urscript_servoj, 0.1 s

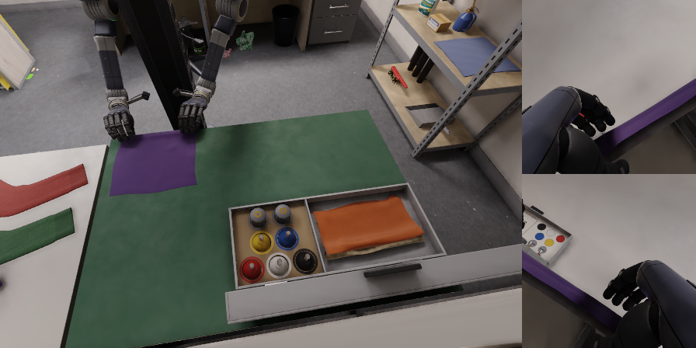R joints 18 -39 -5 74 -33 67 15, 291 -99 -5, 85 25 -47, 45 14 88, 45, tips 15 17 125, 21 77 125, 4 77 125, -13 77 122, -28 79 109. L joints -26 -35 -12 73 23 65 -21, 290 86 -5, 86 -21 -47, -46 11 -88, 45, tips 15 -17 125, 21 -77 125, 4 -77 125, -12 -77 122, -28 -80 109. Torso joints 597. Base. Camera 901 256 638, -53 7 -84, 15 99 -1
servoj([0.3061, -0.6837, -0.0922, 1.2858, -0.5730, 1.1771, 0.2632]) # right
rq_move(134) # right
set_thumb([0.015, 0.017, 0.125]) # right
set_index([0.021, 0.077, 0.125]) # right
set_middle([0.004, 0.077, 0.125]) # right
set_ring([-0.013, 0.077, 0.122]) # right
set_little([-0.028, 0.079, 0.109]) # right
servoj([-0.4512, -0.6047, -0.2066, 1.2738, 0.3976, 1.1370, -0.3623]) # left
rq_move(135) # left
set_thumb([0.015, -0.017, 0.125]) # left
set_index([0.021, -0.077, 0.125]) # left
set_middle([0.004, -0.077, 0.125]) # left
set_ring([-0.012, -0.077, 0.122]) # left
set_little([-0.028, -0.080, 0.109]) # left
set_torso([0.597])
set_base([0.000, 0.000, 0.0000])

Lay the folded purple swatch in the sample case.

servoj([0.3014, -0.7012, -0.0913, 1.3159, -0.5737, 1.1650, 0.2690]) # right
set_index([0.021, 0.078, 0.125]) # right
servoj([-0.4506, -0.6216, -0.2062, 1.3038, 0.3966, 1.1243, -0.3690]) # left
rq_move(136) # left
set_middle([0.004, -0.076, 0.125]) # left
set_little([-0.027, -0.080, 0.109]) # left
